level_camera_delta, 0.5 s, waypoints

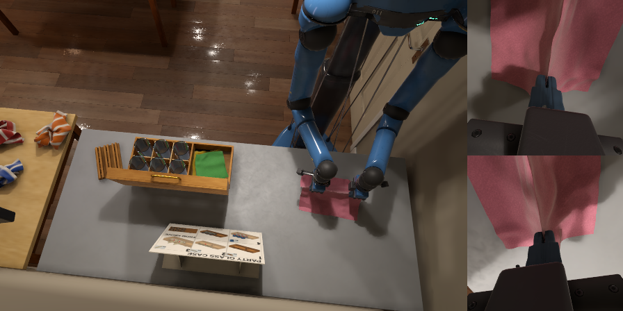R 360 1360 412, -1 100 -3, -15 -3 -99, 2. L 536 1361 383, -1 100 -3, 16 3 99, 2. Base. Camera 2255, 0 92 39, 100 0 0

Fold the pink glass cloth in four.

R507466483496499500498 L507465485496499500498 B500500500
